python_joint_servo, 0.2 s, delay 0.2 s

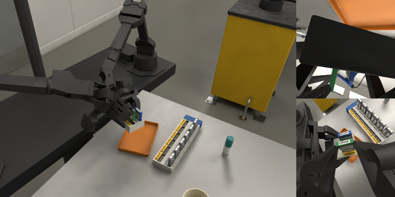R joints 45 15 85 31 48 134, 387 -31 1032, 12 66 -74, 98 -21 -3, 34. L joints 70 27 86 -62 50 95, 378 -8 963, 79 -20 -58, 21 98 -5, 65. Camera 852 -540 1644, -47 62 -63, 78 62 3
right.servo_j([0.790, 0.258, 1.484, 0.536, 0.836, 2.330])
right.gripper.move(0.034)
left.servo_j([1.225, 0.474, 1.501, -1.082, 0.869, 1.662])
left.gripper.move(0.065)

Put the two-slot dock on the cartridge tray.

right.servo_j([0.787, 0.265, 1.489, 0.546, 0.828, 2.320])
right.gripper.move(0.024)
left.servo_j([1.225, 0.474, 1.501, -1.083, 0.869, 1.663])
left.gripper.move(0.059)
